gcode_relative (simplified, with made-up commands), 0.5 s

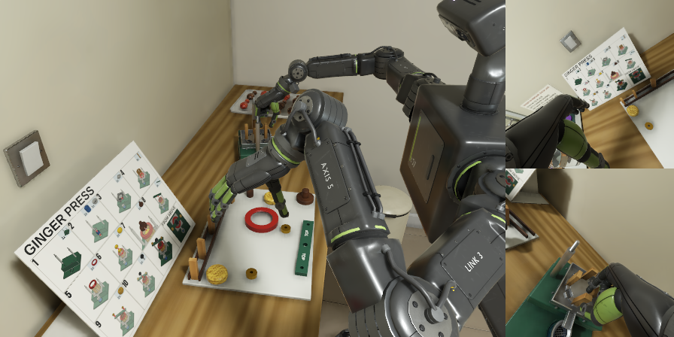R 475 -526 130, 2 0 -100, 99 10 2, 11, tips 15 29 124, 15 65 125, 7 44 68, -10 41 60, -22 40 55. L 449 195 307, 0 0 -100, -100 0 0, 96, tips 15 12 123, 21 -106 124, 4 -106 125, -13 -107 122, -28 -104 102. Base. Camera 385 726 736, 9 -84 -54, -99 -11 -1

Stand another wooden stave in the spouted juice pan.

T1 G91 G1 X19.5 Y10.7 Z37.6 A-0.8 B0.4 C-1.1 S11.4
T1 M100 (middle) 0.1 0.8 2.1
T1 M100 (ring) 0.1 0.3 4.8
T1 M100 (little) -0.4 0.2 3.6
T2 G91 G1 X-0.4 Y-0.2 Z0.2
